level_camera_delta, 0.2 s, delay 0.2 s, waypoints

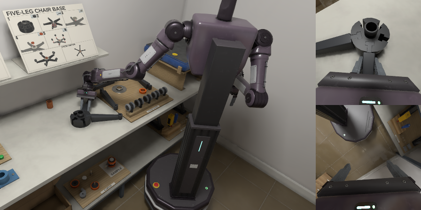R 600 853 1347, 0 100 0, -28 0 96, 110. L -340 933 1169, -2 81 -59, -100 0 4, 32. Base. Camera 961, 8 58 81, 99 -13 0

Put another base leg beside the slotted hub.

R500500500501499500500 L514500484500518500491 B500500500
